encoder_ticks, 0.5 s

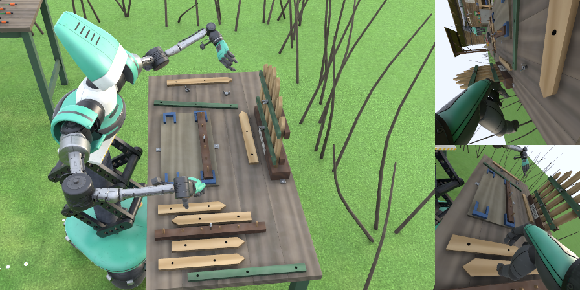R joints 106 70 -96 89 127 -76 -69, 497 -298 110, 0 1 -100, 11 99 1, 48, tips 15 15 124, 23 78 126, 6 79 125, -10 40 66, -21 39 59. L joints 39 59 17 50 97 -93 -141, 522 607 107, 80 1 -60, -1 100 0, 35, tips 15 -12 124, 16 -81 125, 6 -44 75, -10 -40 66, -22 -39 60. Torso joints 220. Base. Camera 759 -1283 1405, -12 70 -70, 98 19 2
3251,2843,958,3062,3493,1189,1266,48,15,15,124,23,78,126,6,79,125,-10,40,66,-21,39,59,2491,2722,2236,2619,3155,985,443,35,15,-12,124,16,-81,125,6,-44,75,-10,-40,66,-22,-39,60,220,0,0,2048

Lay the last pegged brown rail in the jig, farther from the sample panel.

3266,2819,936,2955,3525,1093,1124,48,15,15,124,23,78,126,6,79,125,-10,40,66,-21,39,59,2493,2723,2235,2618,3155,985,444,35,15,-12,124,16,-81,125,6,-44,74,-10,-40,66,-21,-39,60,219,0,0,2048
